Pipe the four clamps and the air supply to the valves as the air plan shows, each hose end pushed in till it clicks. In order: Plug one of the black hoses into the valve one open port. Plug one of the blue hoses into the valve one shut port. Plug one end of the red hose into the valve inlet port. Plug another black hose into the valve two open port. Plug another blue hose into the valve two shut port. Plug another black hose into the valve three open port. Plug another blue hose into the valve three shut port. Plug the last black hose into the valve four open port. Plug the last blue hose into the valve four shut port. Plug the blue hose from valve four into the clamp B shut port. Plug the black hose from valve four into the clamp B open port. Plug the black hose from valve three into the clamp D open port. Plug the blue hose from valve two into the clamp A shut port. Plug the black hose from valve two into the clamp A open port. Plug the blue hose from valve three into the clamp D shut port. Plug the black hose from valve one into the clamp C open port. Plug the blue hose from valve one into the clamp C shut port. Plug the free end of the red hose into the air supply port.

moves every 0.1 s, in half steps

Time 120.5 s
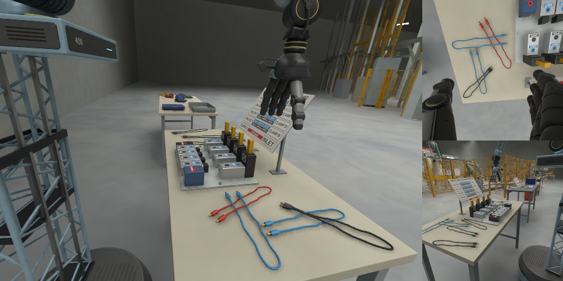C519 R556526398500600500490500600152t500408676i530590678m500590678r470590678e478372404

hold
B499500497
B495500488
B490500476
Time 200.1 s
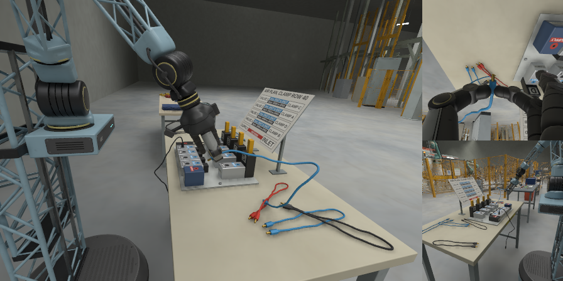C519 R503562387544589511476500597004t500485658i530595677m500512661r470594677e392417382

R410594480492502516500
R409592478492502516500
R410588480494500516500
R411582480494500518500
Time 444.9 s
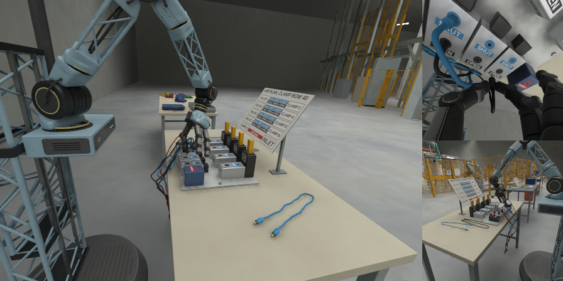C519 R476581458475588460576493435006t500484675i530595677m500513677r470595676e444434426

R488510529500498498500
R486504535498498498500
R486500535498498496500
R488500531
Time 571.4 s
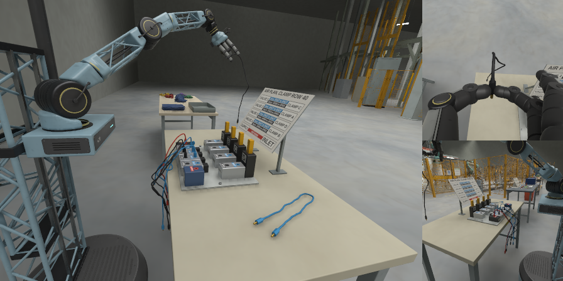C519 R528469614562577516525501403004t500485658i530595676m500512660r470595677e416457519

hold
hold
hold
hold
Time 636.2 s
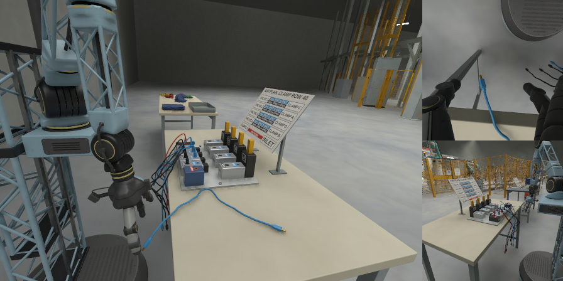C519 R449616370518598498477507597128t500423676i530625657m500574679r470625657e424433379

R508506497488504503500t500506500m500490500
R508506495486504503500t500507500m500490500e556508567
R510504497484502501500t500507500m500489500e557510573
R508504495482502503500t500508500m500489500e559512580
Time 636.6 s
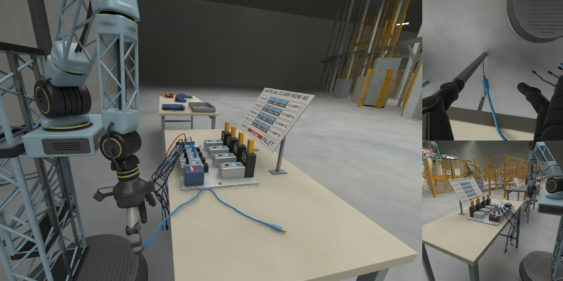C519 R450617369517598489480515597108t500430676i530625657m500561678r470625657e435435391

R508506495480504505500t500508500m500489500e560516584
R508506497480504507500t500509500m500489500e558520588
R508506497480504507500t500509500m500489500e556524595
R510506497481504509500t500509500m500488500e556528599
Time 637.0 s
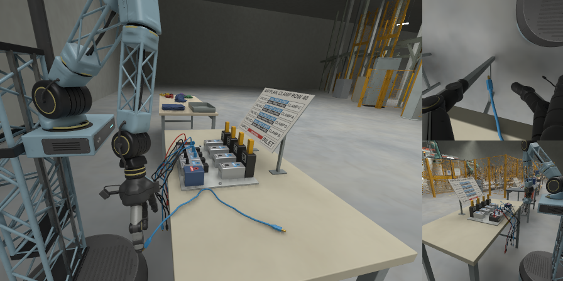C519 R452618367512596476481526595085t500439676i530625657m500547678r470625657e446439408

R510508497481506511500t500509500m500488500e555534605
R510506495481506513500t500509500m500488500e553538611
R508506497483506513500t500509500m500489500
R510506497487506515500t500510500m500489500
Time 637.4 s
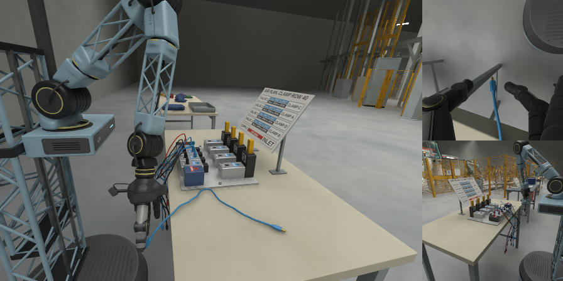C519 R454620366503593464482536592061t500449676i530625657m500533678r470625657e456445428

R508506497491506515500t500511500m500495500
R508504499495504510500t500512500m500495500
Rt500512500m500496500
R504502500t500512500
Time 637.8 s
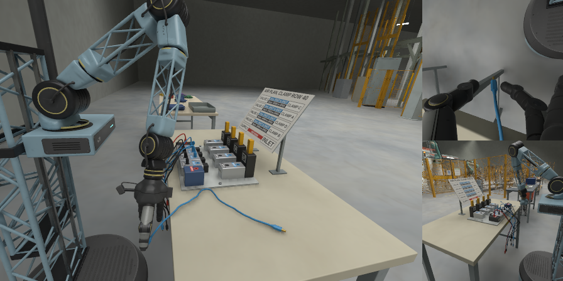C519 R455620366495592460482539591041t500462676i530625657m500526678r470625657e460451439

R504504500t500512500
R506504500t500505499i500499501m500492498r500499501
R504504500t500514495i500496503m500477491r500496503
R504502500t500503499i500500499m500501500r500500499
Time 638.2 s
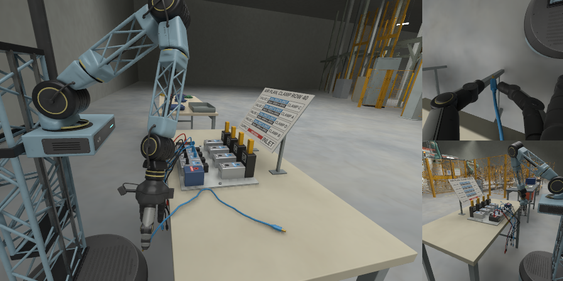C519 R456621366495591460482539590019t500473675i530623658m500515675r470623658e461452439

R504502500t500501501i500502498r500501499
hold
R502502500r500501499
hold
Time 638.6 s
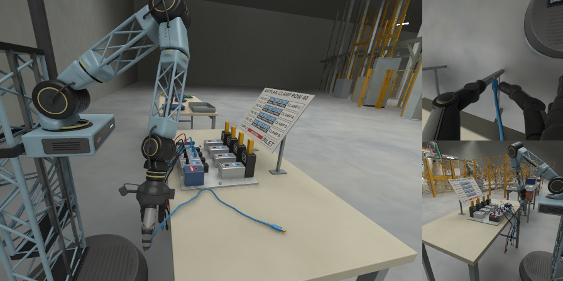C519 R457621366495591460482539590025t500474676i530625656m500523678r470624657e461452440

hold
hold
hold
hold
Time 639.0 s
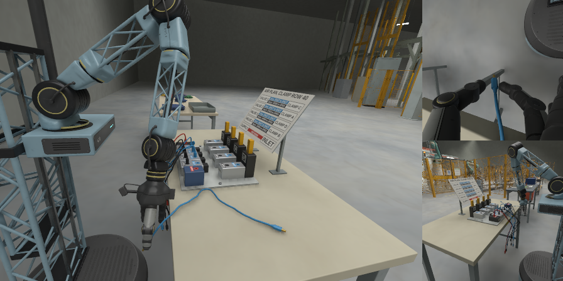C519 R457622366495591460482539590026t500474676i530625656m500523678r470624657e462452440

hold
hold
hold
hold
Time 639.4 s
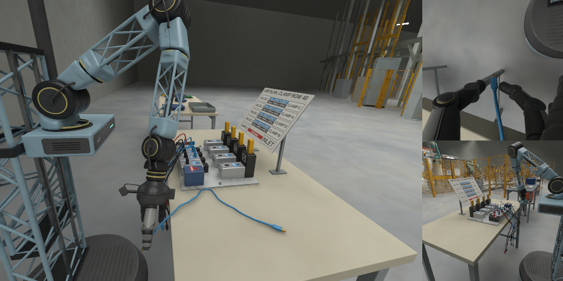C519 R457622366495591460482539590026t500474676i530625656m500523678r470624657e462452440

hold
hold
R502500502
R502500504500502502500
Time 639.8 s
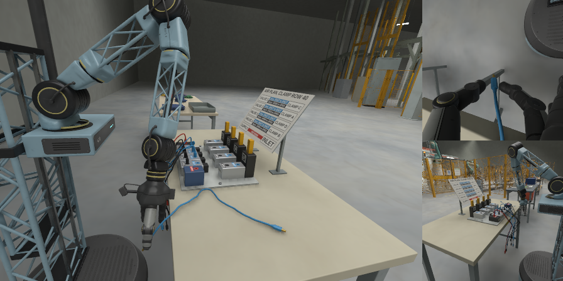C519 R457622366495591460482539590026t500474676i530625656m500523678r470624657e462452440

R502500504
hold
hold
hold
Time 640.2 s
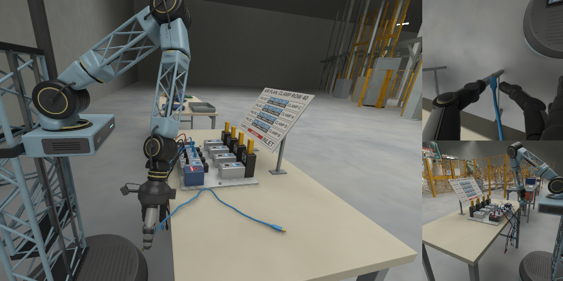C519 R457622366494591460483539591026t500474676i530625656m500523678r470624657e462453441

R502506500
R504512502
R504510502
hold
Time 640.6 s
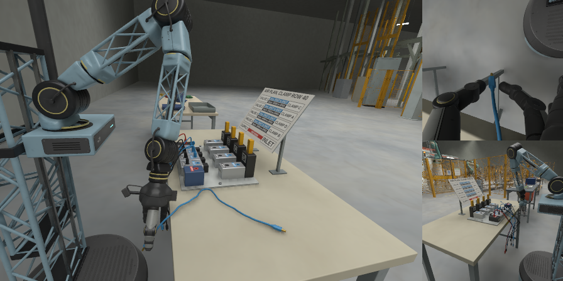C519 R458623367494591460483539591026t500474676i530625656m500523678r470624657e463454441

hold
R498500498
Rt500502500m500499500
Rt500505500m500496500
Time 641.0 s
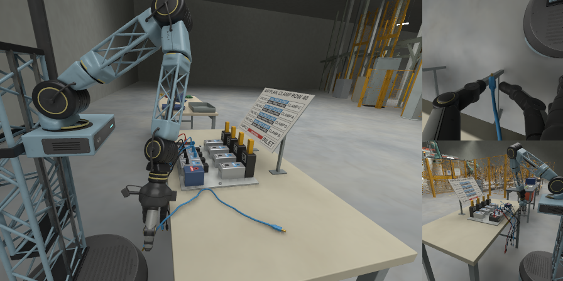C519 R458623366494591460483539591025t500475676i530625656m500523678r470624657e463454441

Rt500505500
Rt500505500m500496500
Rt500505500m500496500
Rt500505500m500496500
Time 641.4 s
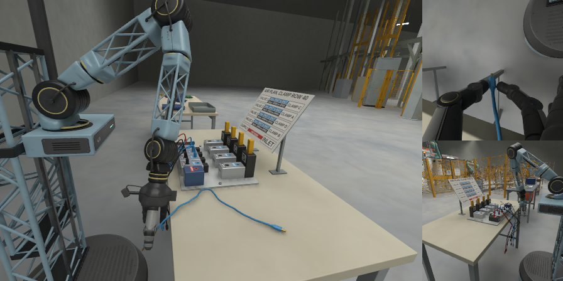C519 R458623366494591460483539591013t500481676i530625656m500518678r470624657e463454441

Rt500505500m500496500
Rt500505500m500496500
Rt500506498i500498502m500491497r500499501
Rt500517491i500493506m500472486r500496504
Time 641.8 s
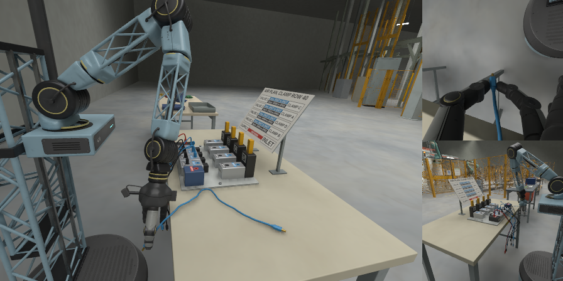C519 R458623366494591460483539591009t500484676i530625657m500516678r470624657e463454441

Rt500528484i500493506m500457473r500493505
Rt500530482i500492506m500455470r500492506
Rt500530483i500492506m500454470r500492506
Ri500492506r500492505
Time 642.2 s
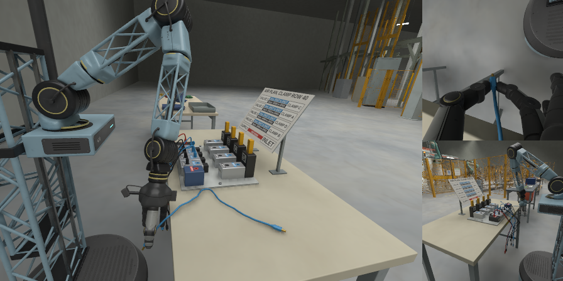C519 R458623366494591460483539591006t500486675i530614665m500515677r470615664e463454441

Rt500529484i500492505r500492505
Ri500492505r500492505
Ri500492505r500494504
Ri500492505r500494504
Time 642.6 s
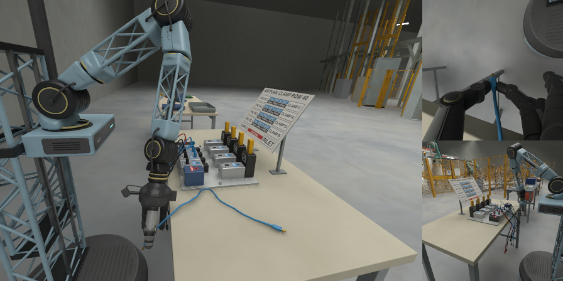C519 R458623366494591460483539591006t500486675i530604672m500515677r470605670e463454441

Ri500492504r500494504
Rr500493504
Ri500496502r500493504
Ri500496502r500494503
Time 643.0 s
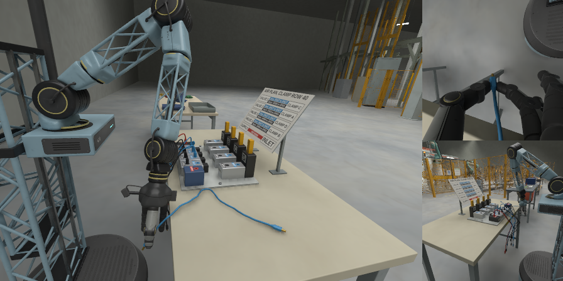C519 R458623366494591460483539591006t500486675i530598675m500515677r470599674e463454441

hold
hold
R498494500
R496484500
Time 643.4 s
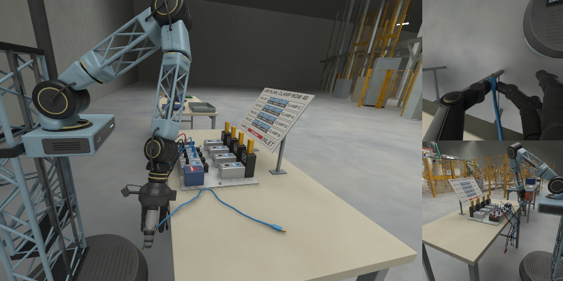C519 R458623366494591460483539591006t500486675i530595677m500515677r470595676e463454441

R494468498
R494452498502500498500
R494438498506498494500
R494428498507496490500
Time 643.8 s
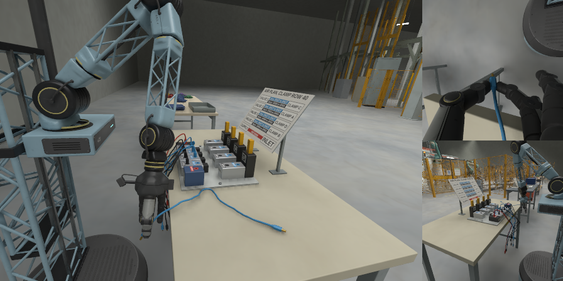C519 R457613366497592462483537591006t500486675i530595677m500515677r470595676e454444439

R496426498507494486500
R502426500507494484500
R506426500509494483500
R508428499509496485500
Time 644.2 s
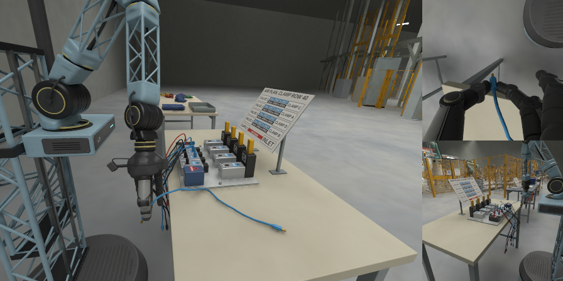C519 R457595366510594468483534593006t500486675i530595677m500515677r470595676e433425430

R510438501509496485500
R514448505509496487500
R514452503509496489500
R514452501509496489500
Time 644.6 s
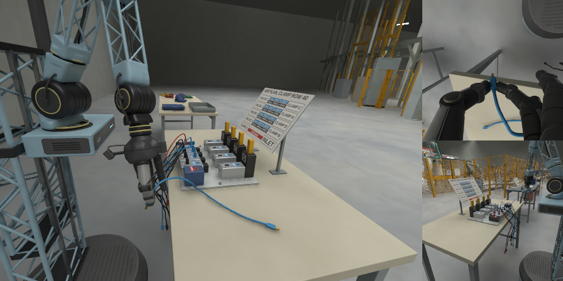C519 R460584367520595474483529594006t500486675i530595677m500515677r470595676e414415422

R512452501509498487500e420472467
R514454503509498487500
R516456505511498489500
R516456503511498491500e441484480
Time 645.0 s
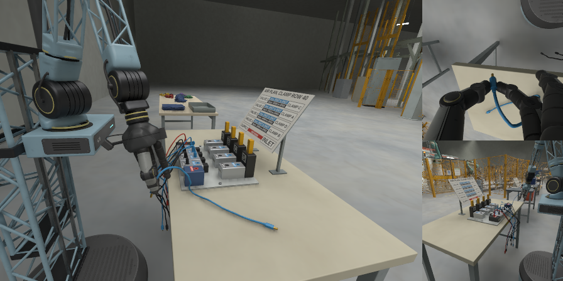C519 R463574368527594481484524596006t500486675i530595677m500515677r470595676e399410416

R518458503511496491500e449488489
R520458505511496491500
R518456505511498491500
R530430504519498491500
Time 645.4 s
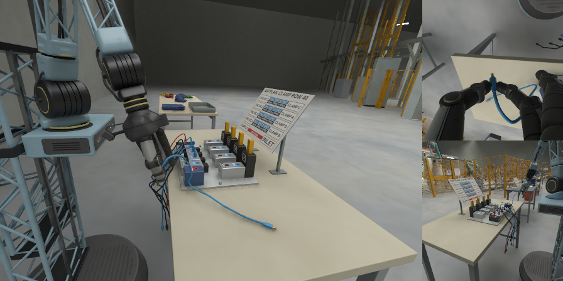C519 R467564369533594489484517597006t500486675i530595677m500515677r470595676e389407416

R545398509529496490500
R555380509536496496500
R559378508538496502500
R555382509535502510500
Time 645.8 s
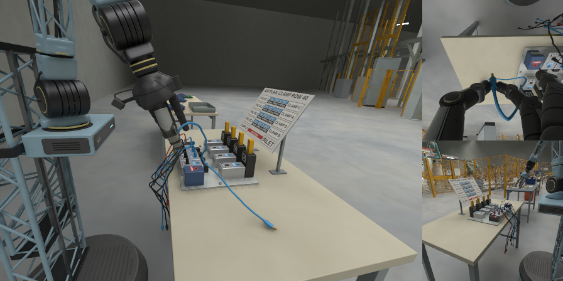C519 R479539372535593513482493598006t500486675i530594677m500515677r470595676e381406418

R545386509531510516500m500453469
R529394512527522522500
R515406511522536527500
R499422508518548529500
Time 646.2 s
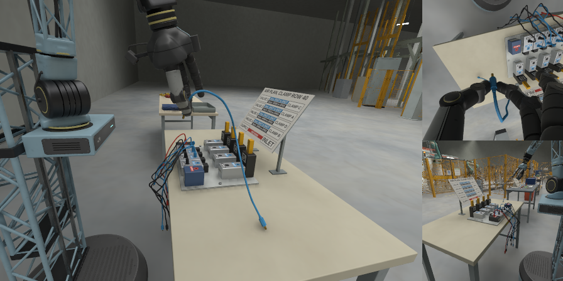C519 R484517374523594524505474597006t500486675i530594677m500515677r470595676e381406419

R485436509514556529500
R478446507512560529500
R474450508508562530500
R472454508506564530500
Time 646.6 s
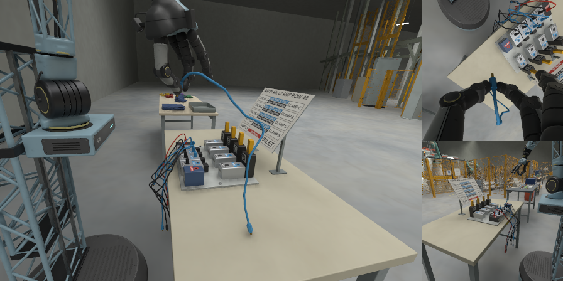C519 R479505376514596523552473581006t500486675i530594677m500515677r470595676e378405422

R471458512504564528500
R471466516502564526500
R471470518500562526500
R469476522498562526500
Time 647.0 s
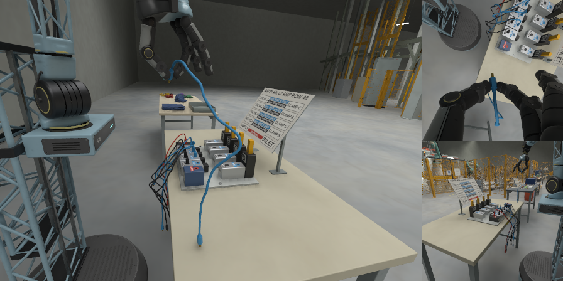C519 R473499379507598519584484552006t500486675i530594677m500515677r470595676e373404425

R470484528496562526500
R470488532494562526500
R470492534492562525500
R472498536487560523500
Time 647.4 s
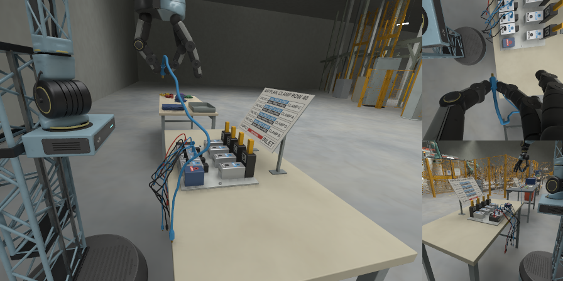C519 R465496386495599513600505502006t500486675i530594677m500515677r470595676e368404428

R470502540485560523500
R471504542483560523500
R471506544481558521500
R471504546479558521500t500528485
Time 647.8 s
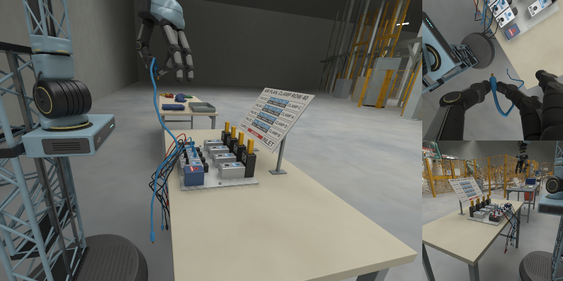C519 R458497395483598505589517457006t500486675i530594677m500515677r470595676e365404431

R469508550475556520500
R472516560471550518500
R472522570467542518500
R472532588461532517500
